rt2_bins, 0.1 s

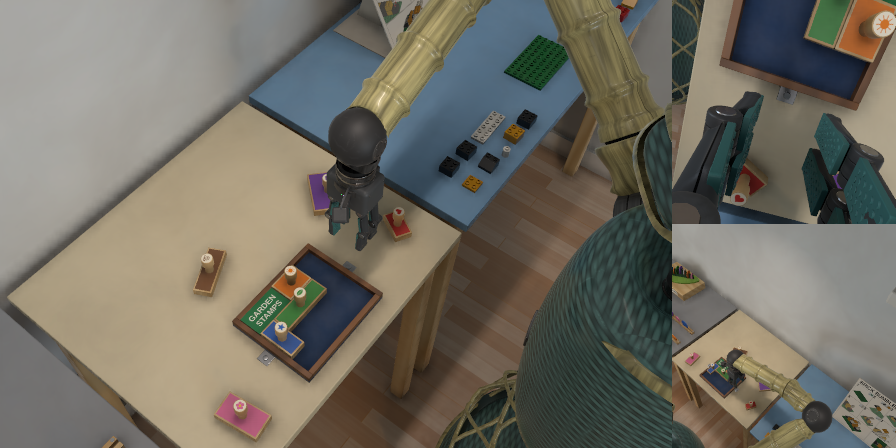R 539 -23 131, 0 1 -100, 98 -17 0, 44. Camera 246 648 1170, 25 -52 -81, -90 -44 0

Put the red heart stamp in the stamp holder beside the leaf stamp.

0 123 112 125 129 127 138 155
